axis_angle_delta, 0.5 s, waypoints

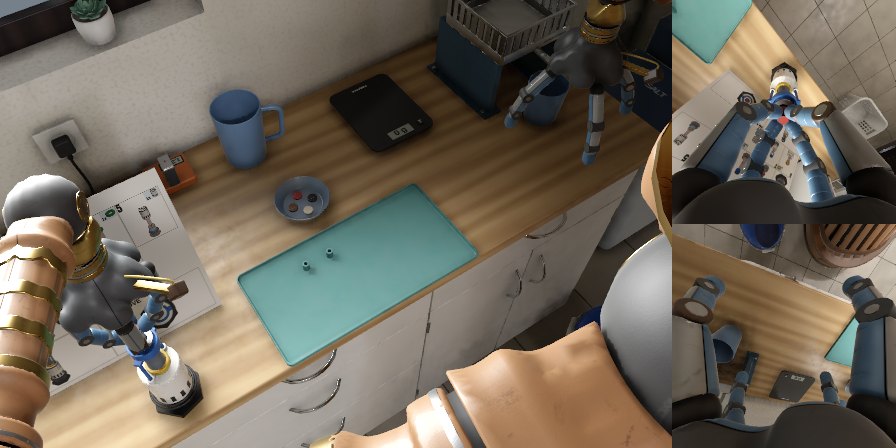R 424 -421 217, 0 0 -100, 64 77 0, 195, tips 0 -110 179, 109 0 179, 0 109 179, -109 0 179. L 639 408 262, 0 0 -100, -98 20 0, 12, tips 0 15 179, 16 0 179, 0 -17 178, -15 0 179. Camera 131 458 1050, 43 -39 -81, -72 -69 -5

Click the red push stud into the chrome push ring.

right position: 0.0 0.0 0.0; rotation: 0.97 -0.24 0.00 0.1; thumb: 0.0 0.0 0.0; middle: 0.0 0.0 0.0
left position: 0.0 0.0 -1.3; rotation: -0.18 -0.97 -0.14 0.1; gripper: 0.0; thumb: 0.0 -1.1 -0.6; index: -1.7 0.0 -1.0; middle: 0.0 1.6 -0.9; ring: 1.7 0.0 -1.0
